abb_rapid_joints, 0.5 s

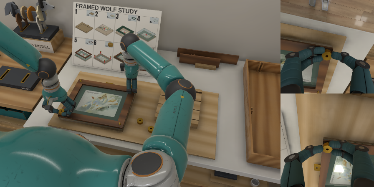R joints 94 28 -60 62 73 -94 -139, 591 -47 845, 0 -1 -100, -98 -18 0, 15, tips 0 -18 130, 12 12 129, -12 17 130. L joints 142 56 -144 124 -77 35 170, 394 198 842, -1 0 -100, -15 99 1, 16, tips 0 18 130, 12 -13 130, -12 -17 131. Torso joints 433. Base. Camera -155 -275 1636, 66 18 -73, 24 -97 -2
T_ROB_R: MoveAbsJ [93.7,27.6,-59.9,61.7,73.4,-93.7,-139.5], vmax, fine, tool0;
T_ROB_R: g_MoveTo 15.2;
T_ROB_R: Set_thumb [0.0,-17.8,129.6];
T_ROB_R: Set_index [11.5,11.8,129.1];
T_ROB_R: Set_middle [-11.5,17.1,130.4];
T_ROB_L: MoveAbsJ [141.6,55.9,-143.9,124.2,-77.1,35.3,170.0], vmax, fine, tool0;
T_ROB_L: g_MoveTo 15.7;
T_ROB_L: Set_thumb [0.0,17.7,129.7];
T_ROB_L: Set_index [11.5,-13.1,130.1];
T_ROB_L: Set_middle [-11.5,-17.2,131.1];
Set_torso [432.6];
Set_base [0.0,0.0,0.0];

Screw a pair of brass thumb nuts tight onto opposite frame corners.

T_ROB_R: MoveAbsJ [95.9,28.0,-59.9,62.3,75.1,-95.5,-151.9], vmax, fine, tool0;
T_ROB_R: g_MoveTo 0.1;
T_ROB_R: Set_thumb [0.0,-12.2,127.3];
T_ROB_R: Set_index [11.5,9.6,128.6];
T_ROB_R: Set_middle [-11.5,9.5,127.7];
T_ROB_L: MoveAbsJ [141.7,55.7,-143.8,124.2,-77.0,35.5,170.1], vmax, fine, tool0;
T_ROB_L: g_MoveTo 1.0;
T_ROB_L: Set_thumb [0.0,10.2,125.6];
T_ROB_L: Set_index [11.5,-11.2,129.7];
T_ROB_L: Set_middle [-11.5,-8.9,126.9];
